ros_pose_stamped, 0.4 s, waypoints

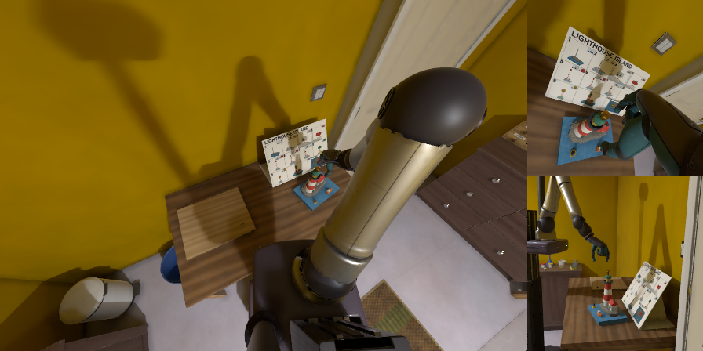R 478 -142 1108, 3 0 -100, 100 7 3, 39, tips 15 10 124, 15 84 125, 6 43 74, -10 41 66, -21 40 59. Base. Camera 13 150 1752, 56 -3 -83, -5 -100 0
pose: {position: {x: 0.4778, y: -0.1417, z: 1.1084}, orientation: {x: 0.682, y: 0.732, z: 0.012, w: 0.010}}
gripper: {position: 0.0387}
thumb: {thumb_x: 0.0152, thumb_y: 0.0099, thumb_z: 0.1241}
index: {index_x: 0.0150, index_y: 0.0838, index_z: 0.1254}
middle: {middle_x: 0.0062, middle_y: 0.0433, middle_z: 0.0742}
ring: {ring_x: -0.0097, ring_y: 0.0406, ring_z: 0.0658}
little: {little_x: -0.0210, little_y: 0.0395, little_z: 0.0595}
base: {forward: 0.0000, left: 0.0000, turn_left: 0.000}

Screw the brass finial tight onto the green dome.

pose: {position: {x: 0.4106, y: -0.1415, z: 1.1141}, orientation: {x: 0.682, y: 0.732, z: 0.000, w: 0.002}}
gripper: {position: 0.0390}
thumb: {thumb_x: 0.0148, thumb_y: 0.0102, thumb_z: 0.1239}
index: {index_x: 0.0151, index_y: 0.0840, index_z: 0.1254}
middle: {middle_x: 0.0062, middle_y: 0.0432, middle_z: 0.0742}
ring: {ring_x: -0.0098, ring_y: 0.0407, ring_z: 0.0653}
little: {little_x: -0.0208, little_y: 0.0395, little_z: 0.0596}
base: {forward: -0.0001, left: 0.0000, turn_left: 0.000}
